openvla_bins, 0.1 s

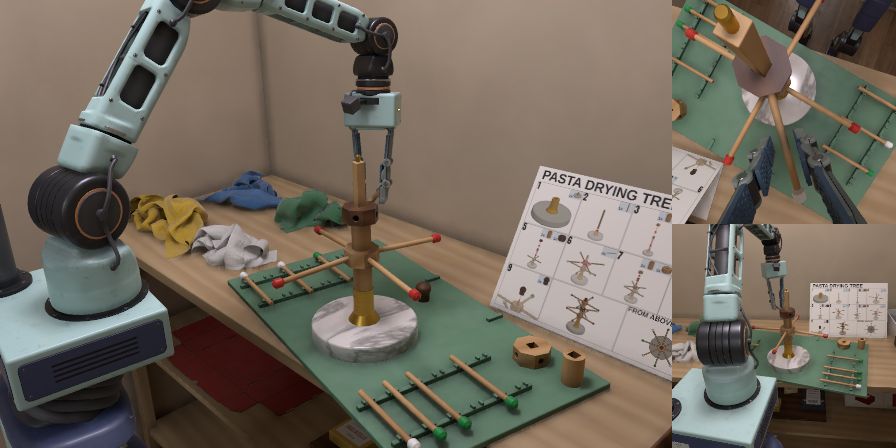R 69 -62 1285, 1 97 25, -96 -6 27, 28. Base. Camera 700, -5 -92 -38

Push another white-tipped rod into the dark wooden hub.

128 127 127 128 128 128 52 128 128 128
